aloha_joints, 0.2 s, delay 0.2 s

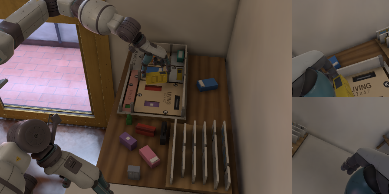R joints 123 43 -76 127 61 -98 81, 651 -74 250, 0 -1 -100, 100 -5 0, 119, tips 21 -14 152, 30 130 154, 6 130 155. L joints 104 95 -74 111 64 -59 53, 639 625 145, 4 -6 -100, -89 -46 -1, 65, tips 22 0 154, 21 -114 155, 9 -56 78. Torso joints 362. Base. Camera 947 -425 1042, -23 68 -70, 95 33 0
[1.814, 1.655, -1.285, 1.934, 1.123, -1.036, 0.924, 0.54, 0.022, 0.000, 0.154, 0.021, -0.114, 0.155, 0.009, -0.056, 0.078, 2.143, 0.757, -1.329, 2.216, 1.072, -1.703, 1.415, 1.00, 0.021, -0.014, 0.152, 0.030, 0.130, 0.154, 0.006, 0.130, 0.155, 0.362, 0.000, 0.000, 0.000]

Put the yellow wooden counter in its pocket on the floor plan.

[1.804, 1.594, -1.257, 1.854, 0.995, -1.205, 1.210, 0.42, 0.022, -0.021, 0.155, 0.023, -0.092, 0.155, 0.009, -0.056, 0.078, 2.143, 0.757, -1.329, 2.216, 1.072, -1.703, 1.414, 1.00, 0.021, -0.014, 0.152, 0.030, 0.130, 0.154, 0.006, 0.130, 0.155, 0.362, 0.000, 0.000, 0.000]
